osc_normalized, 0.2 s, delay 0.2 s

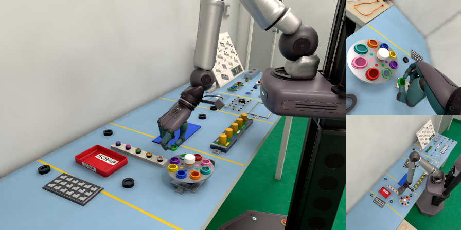R 428 207 64, 12 -4 -99, 57 82 3, 11, tips 17 28 107, 18 63 108, 6 45 63, -10 43 56, -22 42 51. Base. Camera 278 955 517, 18 -90 -41, -98 -19 0

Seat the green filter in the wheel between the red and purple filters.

[-0.049, 0.036, 0.066, 0.032, 0.023, -0.419, 1.00, 0.000, 0.000, 0.000, 0.000, 0.000, 0.000, 0.000, 0.000, 0.000, 0.000, 0.000, 0.000, 0.000, 0.000, 0.000, 0.000, 0.000, 0.000]
